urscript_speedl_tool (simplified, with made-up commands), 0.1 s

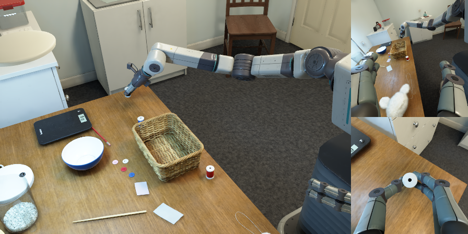R -251 788 1223, -62 74 25, 38 0 93, 9, tips 0 -13 145, 12 12 146, -12 14 146. L 325 536 440, -45 26 85, 88 29 38, 126, tips 0 75 145, 12 -74 147, -12 -74 147. Camera 847, -2 61 79, 100 4 0

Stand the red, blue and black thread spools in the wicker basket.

right: speedl(in_tool([-0.001, -0.066, -0.119, -0.10, -0.02, 0.11]), a=5)
right: rq_move(255)
right: set_thumb([0.000, 0.000, 0.000])
right: set_index([0.000, 0.000, 0.000])
right: set_middle([0.000, 0.000, 0.000])
left: speedl(in_tool([0.001, 0.003, -0.004, 0.00, 0.00, 0.00]), a=5)
left: rq_move(0)
left: set_thumb([0.000, 0.000, 0.000])
left: set_index([0.000, 0.000, 0.000])
left: set_middle([0.000, 0.000, 0.000])
